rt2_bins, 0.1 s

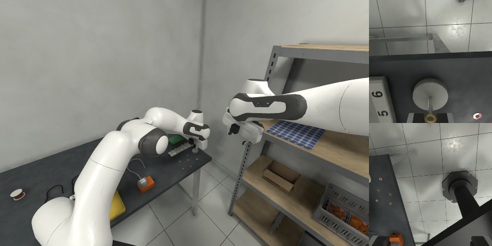R 548 -128 310, 0 9 -100, -73 -68 -6, 80. L 760 95 49, 0 0 -100, -68 -74 0, 12. Camera -75 17 739, 85 16 -51, 19 -98 0

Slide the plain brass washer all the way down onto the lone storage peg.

0 128 128 128 128 128 128 0 128 128 127 128 128 128 220
